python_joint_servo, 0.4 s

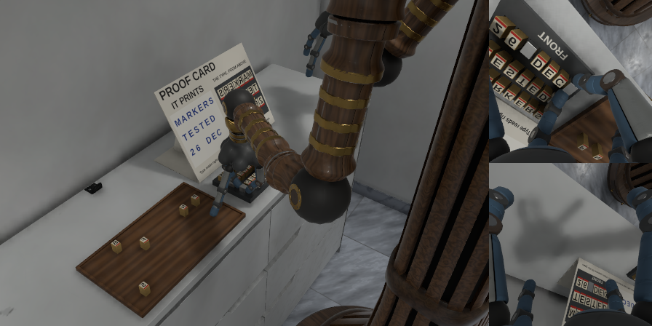R joints -51 27 83 106 -29 -108 -130, 568 -350 1122, 0 0 -100, 0 100 0, 195, tips 0 -110 179, 109 0 179, 0 109 179, -109 0 179. L joints -58 -13 37 99 11 -86 34, 456 145 934, 1 -7 -100, -98 -21 0, 17, tips 0 18 179, 137 0 165, 0 -18 179, -136 0 166. Torso joints 732. Camera -300 833 1826, 58 -53 -62, -67 -74 1
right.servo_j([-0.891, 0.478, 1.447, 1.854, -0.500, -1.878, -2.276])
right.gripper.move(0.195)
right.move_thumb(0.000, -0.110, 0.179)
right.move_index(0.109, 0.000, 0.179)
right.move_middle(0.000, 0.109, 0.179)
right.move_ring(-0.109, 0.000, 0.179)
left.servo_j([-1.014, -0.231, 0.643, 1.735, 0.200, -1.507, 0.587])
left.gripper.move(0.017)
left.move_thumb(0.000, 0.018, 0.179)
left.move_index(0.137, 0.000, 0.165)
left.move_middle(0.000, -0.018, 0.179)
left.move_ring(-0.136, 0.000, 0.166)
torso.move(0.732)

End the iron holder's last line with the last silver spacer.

left.servo_j([-1.013, -0.232, 0.642, 1.732, 0.201, -1.502, 0.586])
left.gripper.move(0.020)
left.move_thumb(0.000, 0.020, 0.179)
left.move_middle(0.000, -0.020, 0.179)
left.move_ring(-0.137, 0.000, 0.165)
